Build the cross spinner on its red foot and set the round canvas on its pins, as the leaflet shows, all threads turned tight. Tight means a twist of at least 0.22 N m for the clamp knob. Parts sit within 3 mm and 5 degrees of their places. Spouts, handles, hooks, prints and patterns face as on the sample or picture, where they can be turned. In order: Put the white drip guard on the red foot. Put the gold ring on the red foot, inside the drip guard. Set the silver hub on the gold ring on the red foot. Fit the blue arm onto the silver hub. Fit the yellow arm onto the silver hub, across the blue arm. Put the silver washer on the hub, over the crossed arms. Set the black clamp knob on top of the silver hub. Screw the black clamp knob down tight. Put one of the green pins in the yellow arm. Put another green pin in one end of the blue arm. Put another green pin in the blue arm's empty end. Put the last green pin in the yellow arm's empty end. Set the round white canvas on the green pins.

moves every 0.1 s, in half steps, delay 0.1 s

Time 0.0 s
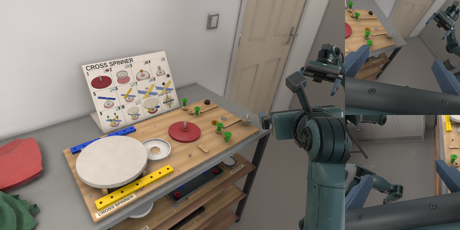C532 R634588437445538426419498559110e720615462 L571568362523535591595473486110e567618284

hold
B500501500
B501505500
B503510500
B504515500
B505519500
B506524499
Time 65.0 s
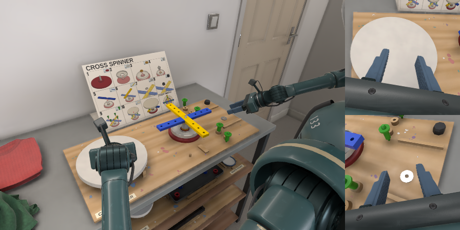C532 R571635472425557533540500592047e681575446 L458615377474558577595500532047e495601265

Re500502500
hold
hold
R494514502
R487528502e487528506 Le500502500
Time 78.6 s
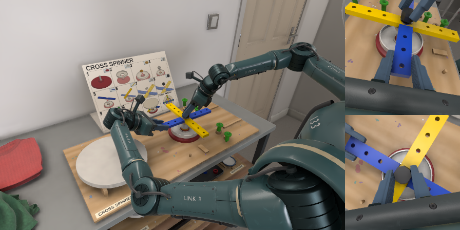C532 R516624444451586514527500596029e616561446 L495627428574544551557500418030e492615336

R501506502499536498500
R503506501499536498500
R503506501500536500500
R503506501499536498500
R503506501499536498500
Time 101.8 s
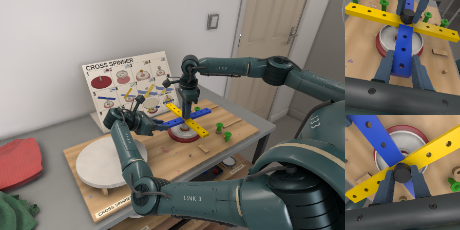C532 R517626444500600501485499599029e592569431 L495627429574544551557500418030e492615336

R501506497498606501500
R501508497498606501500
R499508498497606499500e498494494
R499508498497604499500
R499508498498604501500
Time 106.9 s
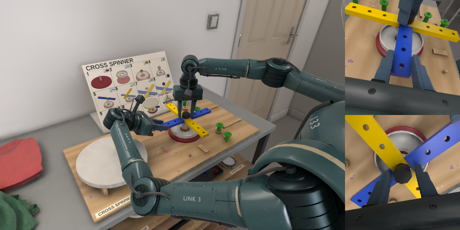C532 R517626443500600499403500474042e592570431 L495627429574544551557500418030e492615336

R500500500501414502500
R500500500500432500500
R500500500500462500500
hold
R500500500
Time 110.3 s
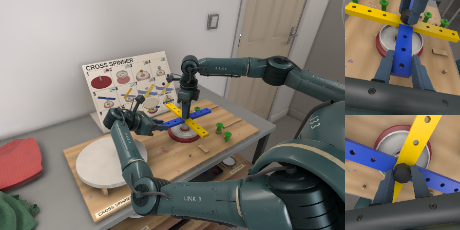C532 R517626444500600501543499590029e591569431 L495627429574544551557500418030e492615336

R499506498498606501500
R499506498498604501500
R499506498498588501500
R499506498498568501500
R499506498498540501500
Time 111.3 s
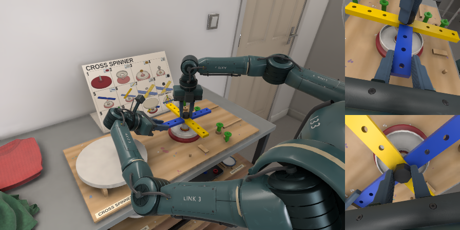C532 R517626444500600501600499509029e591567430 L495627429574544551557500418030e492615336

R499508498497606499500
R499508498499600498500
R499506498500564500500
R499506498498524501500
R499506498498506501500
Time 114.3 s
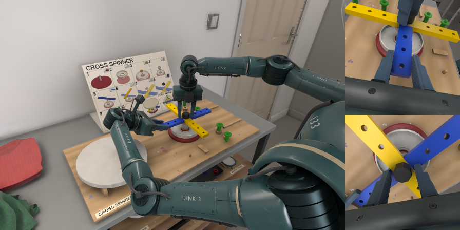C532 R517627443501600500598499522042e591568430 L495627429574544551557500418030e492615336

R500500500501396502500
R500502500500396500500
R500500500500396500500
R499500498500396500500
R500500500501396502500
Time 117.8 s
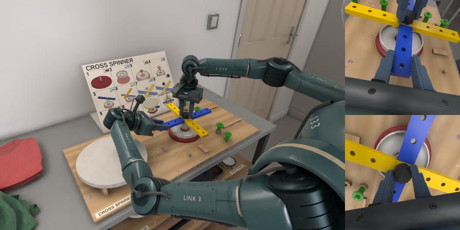C532 R517627443499600500412499547029e592570432 L495627429574544551557500418030e492615336

R500506500500510500500
hold
hold
R500506500499500498500 L501500497500496500500
R500504500499494498500 L502500496500494500500
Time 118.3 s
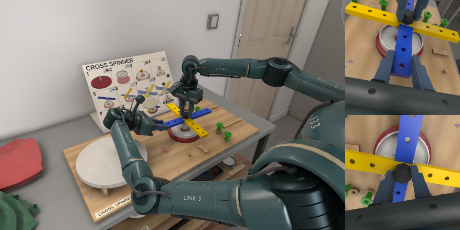C532 R517627443499600500417499555029e592570432 L495627429574544551557500418030e492615337

R500504500500490500500 L502500496500494500500
R500502500500488500500 L502500496500496500500
L501500497500498500500
hold
hold
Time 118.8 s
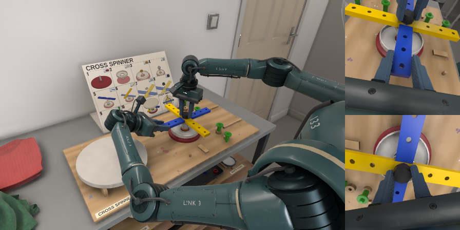C532 R517627443499600500413499549029e592570432 L495627428572544554560500420030e492616333

L500500500
hold
R500502500499500498517 L500500500500500500517
hold
hold
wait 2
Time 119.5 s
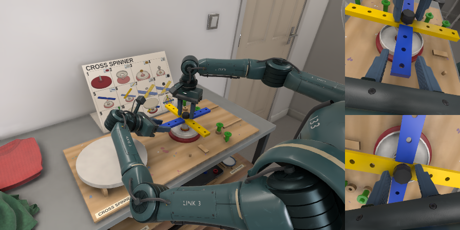C532 R517627443500600500413500549046e591570431 L495627428572544554560500420047e492616333

hold
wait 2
R500490500 L495492496
R500472500 L486476490
R504460507497504507500 L477460480499496496491
R510460515492512513500 L470452470499490491500
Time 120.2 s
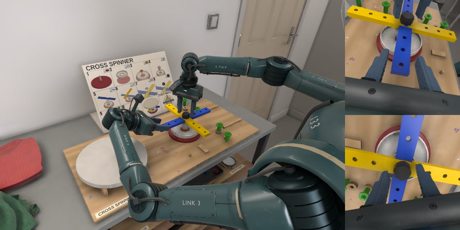C532 R517623443499600500413499549046e591569431 L493623426572544554560500420047e491615333

R515470526488518518500e547486541 L472462466496484486500
R517486529485520520500e559492545 L482480466493478478500
R518496531484522523500e561504548 L488494467493472476500
R518498531484524523500 L489496466495472475500
R518498531484522523500 L489496466495472475500
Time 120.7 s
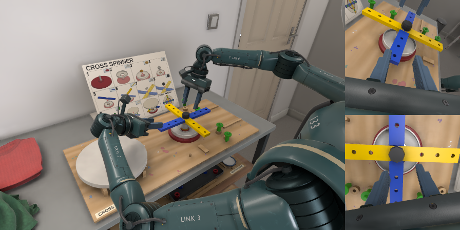C532 R521618451480597490424491564046e605567441 L488617417567535566573485434038e488617321

R517498532483522521500 L489498466495472475500
R517498532483522521500 L489498466495474475500
R517496532484522523500 L487498466493474476500
R518496534484524523500 L487498466493472476500e515512439
R518498534486524522500 L488498465495472475500
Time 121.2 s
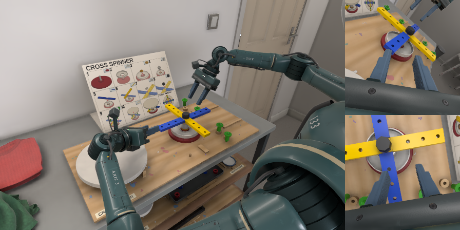C532 R526617459457589482442488580046e621572450 L484616408555525580582463455038e490621303

R518500534486522522500 L487500466495474475500
R518502534484522523500 L487498466493474476500
R519510535484522523500 L487498466493472476500
R518518534484522523500 L487500463493472476500
R516524535484522523500 L485500464495474475500
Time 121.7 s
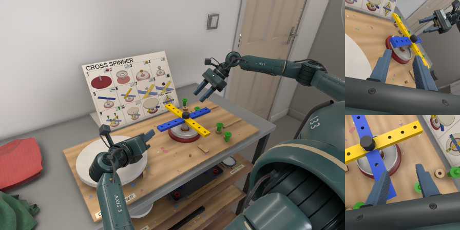C532 R531618468436575483463490592046e637579454 L481615398537519591579442479038e495622285

R517532537484522523500 L485500464495474475500
R519536535485522520500 L485500464493472476500
R518538534485520520500 L485500464493472476500
R513530527488518518500 L485500464495472475500
R512522521493514512500 L487502463495472475500
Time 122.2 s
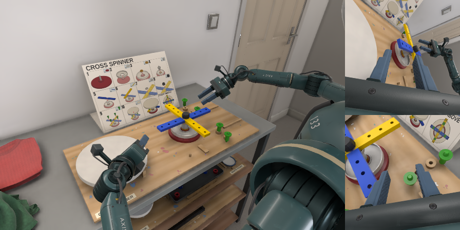C532 R536627477420558487483498599046e648590454 L477615388518517597565424502038e499616269

R508512512496508508500 L486502461493472476500
L484502462493474476500
L484502462493474476500
L485504460492472474500
L487508458492472474500e521460464
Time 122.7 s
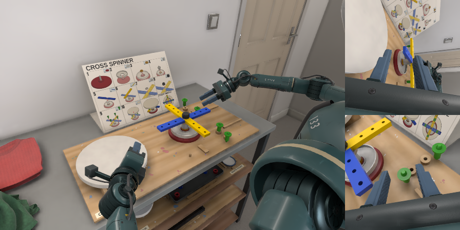C532 R538630480416554490489500599046e651594453 L473615378497521598543412521038e504606256

L488514460493472476500e525472469
L486522461495472475500e525484473
L488528460495472475500e529494475
L487536458495472475500e535514481
L488544460492472474500e543538485
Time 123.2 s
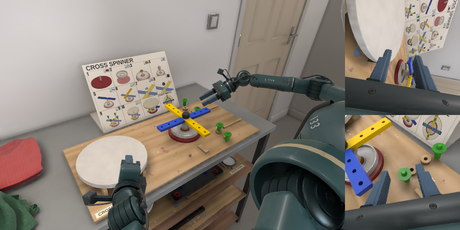C532 R538630480416554490488500599046e651594453 L469621368478530593514407533038e511599248

L488546460493472476500e549556494
L489544462494474477500e550560500
L492538470495478479500e541550504
L494528480496484483500e527532504
L496518486497492492500
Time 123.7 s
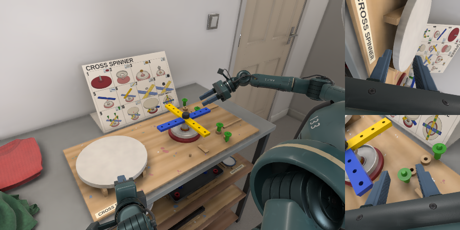C532 R538630480416554490488500599046e651594453 L466632358465541585486409538038e523612246

L498508494498496497500
hold
L500498500500500500500
L500500500
hold
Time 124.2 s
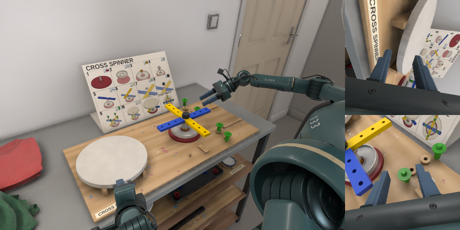C532 R538630480416554490488500599046e651594453 L466633357464542583483409539038e525614247

hold
R492512498
R483528497
R475542495
R475544495
R479538497
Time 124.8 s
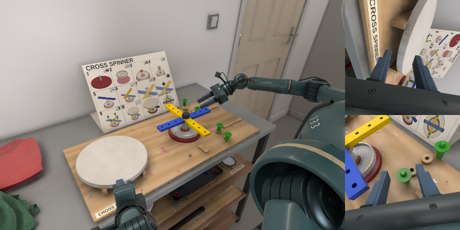C532 R534635479416554490488500599046e648597452 L466633357464542583483409539038e525614247

R484528498
R492514498
hold
hold
R500502500500500500460
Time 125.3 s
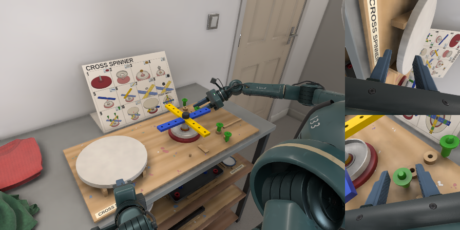C532 R531641478416554490488500599046e644600451 L466633357464542583483409539038e525614247

R500500500500500500460
R500500500500500500460
R500500500500500500467
hold
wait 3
R500482500
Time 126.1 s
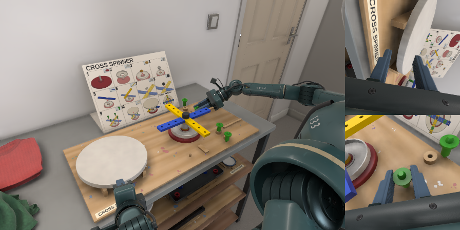C532 R531641478416554490488500599029e644600451 L466633357464542583483409539038e525614247

R499462498
R490438492500502500500
R478426486499506498500
R462422475500510500500
R446430466500512500500
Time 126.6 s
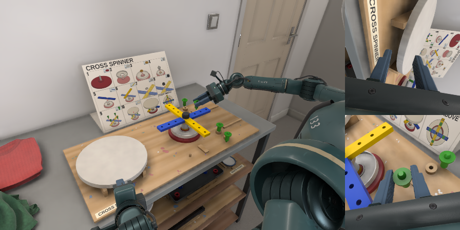C532 R529629477416554492491500600029e644593453 L466633357464542583483409539038e525614247

R433450458500516500500e452434504
R425470454500520500500e438434498
R425488454500522500500e431448491
R429496456500520500500
R446498466498516501500
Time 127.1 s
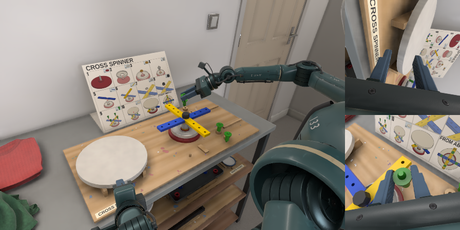C532 R511618466416554505506499600029e631578453 L466633357464542583483409539038e525614247

R465500480498510501500
R484500491500506500500
hold
R500500500
hold
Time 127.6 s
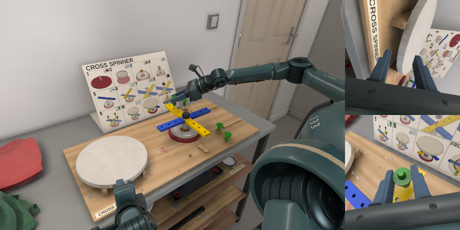C532 R502617461417554512514499599029e622575451 L466633357464542583483409539038e525614247

R500502500
R497512499498500501500
R496524501496500501500
R495524503493500497500
R496516505494500494500
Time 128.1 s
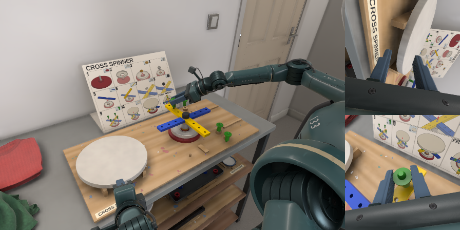C532 R502621461417554511514502599029e621577450 L466633357464542583483409539038e525614247

R497512502495500496500
R498514501
R500510500499500498500
R501510502
hold
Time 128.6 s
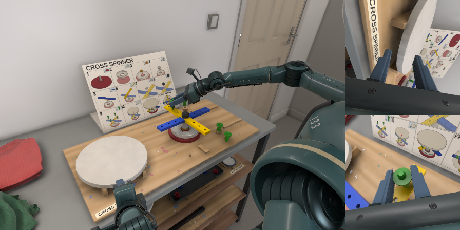C532 R501622462418556510514504599029e620578450 L466633357464542583483409539038e525614247

hold
R501514502498500497500
R501520502
R500524500498500494500
R500528500
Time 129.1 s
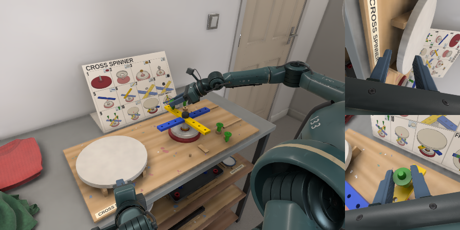C532 R501623462418556509514505599029e620579450 L466633357464542583483409539038e525614247

R502532499498500494500
R503534501498500494500
hold
hold
hold
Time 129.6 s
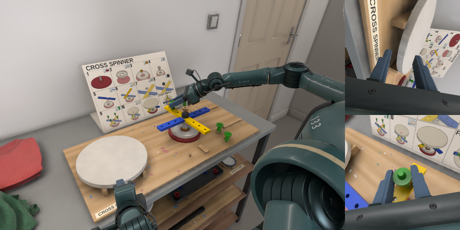C532 R501624462418557509514506599029e619579450 L466633357464542583483409539038e525614247

R503532501
R503534501500500493500
hold
hold
hold
R503518501503500498500
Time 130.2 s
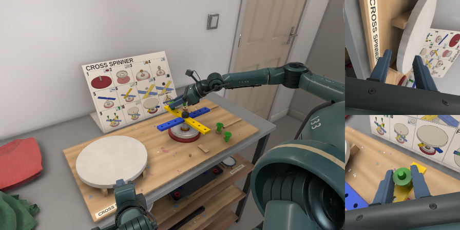C532 R501625462418557509514505599029e619580450 L466633357464542583483409539038e525614247

R503508498506500501500e504488502
R503500498508500504500
R502494496508498504515
R502494496505498504500
R502496499501500502500
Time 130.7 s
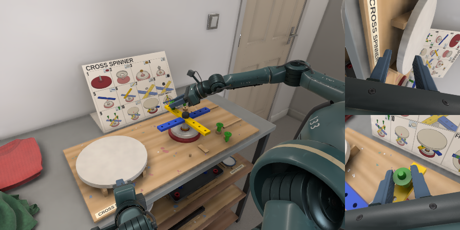C532 R501624461417554511514501599033e620578450 L466633357464542583483409539038e525614247

hold
hold
hold
R502498499
R509484499
R517470500500500500503
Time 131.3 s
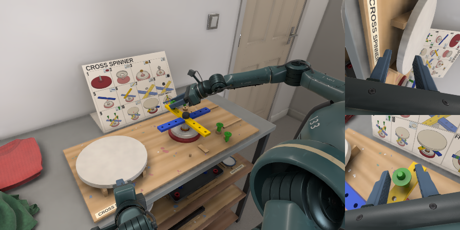C532 R502623461416554511514501599044e621577450 L466633357464542583483409539038e525614247

R524460503
R528462513500504500500
R532476544501510502500
R536492575501514502500e532494508
R538500592501518502500e526498507
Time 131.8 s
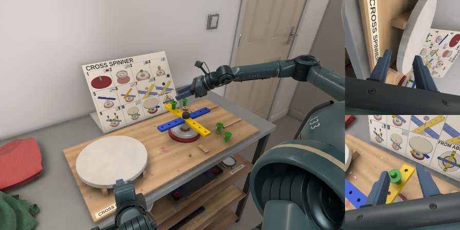C532 R509615468417553516519500598047e628573452 L466633357464542583483409539038e525614247

R536504594501520502500e525504505
R537520591501518502500e518514505
R534536586501516502500
R529552572501514502500
R521558553501512502500
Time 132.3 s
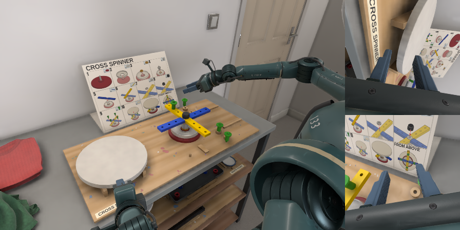C532 R519620491420552529534500594047e634575454 L466633357464542583483409539038e525614247

R513548534500508500500
R506534520500504500500
R504518509500502500500
hold
hold
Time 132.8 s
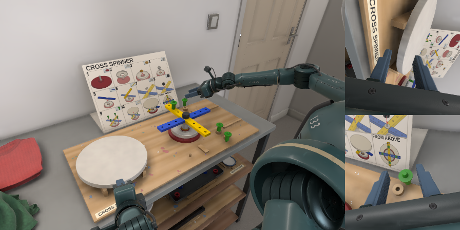C532 R522630498421551533539500592047e633582453 L466633357464542583483409539038e525614247

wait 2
R492512503
R484528506
R481540508
R480544509
R481538508
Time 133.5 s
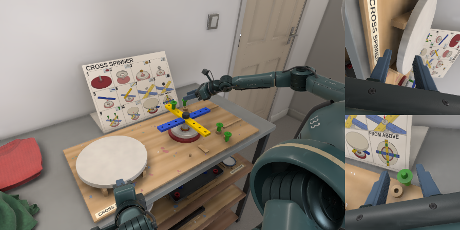C532 R520635499421552533539500592047e629585452 L466633357464542583483409539038e525614247

R487528506
R495514503
R498504501
hold
R500500500500500500460
